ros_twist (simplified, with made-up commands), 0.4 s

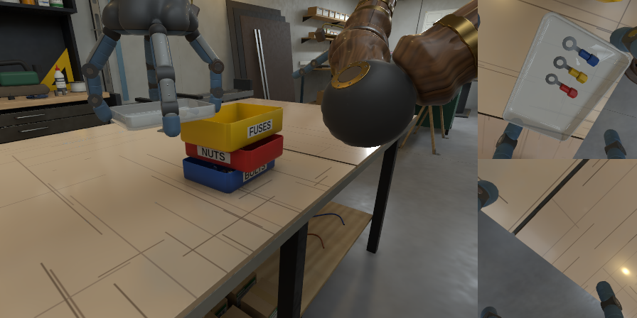R 558 -407 175, 28 -10 -95, 4 -99 11, 173, tips 0 -97 179, 144 0 160, 0 96 179, -144 0 160. L 672 72 205, 6 -2 -100, -47 -88 0, 153, tips 0 89 179, 116 0 177, 0 -84 179, -115 0 177. Camera 281 328 280, 62 -70 -35, -76 -65 -1

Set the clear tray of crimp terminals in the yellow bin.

right_twist: {linear: {x: 0.000, y: -0.001, z: 0.000}, angular: {x: 0.00, y: 0.00, z: 0.00}}
right_gripper: {position: 0.174}
right_thumb: {thumb_x: 0.000, thumb_y: 0.000, thumb_z: 0.000}
right_index: {index_x: 0.000, index_y: 0.000, index_z: 0.000}
right_middle: {middle_x: 0.000, middle_y: 0.000, middle_z: 0.000}
right_ring: {ring_x: 0.000, ring_y: 0.000, ring_z: 0.000}
left_twist: {linear: {x: 0.036, y: -0.227, z: 0.006}, angular: {x: 0.01, y: 0.00, z: 0.08}}
left_gripper: {position: 0.138}
left_thumb: {thumb_x: 0.000, thumb_y: 0.000, thumb_z: 0.000}
left_index: {index_x: 0.000, index_y: 0.000, index_z: 0.000}
left_middle: {middle_x: 0.000, middle_y: 0.000, middle_z: 0.000}
left_ring: {ring_x: 0.000, ring_y: 0.000, ring_z: 0.000}
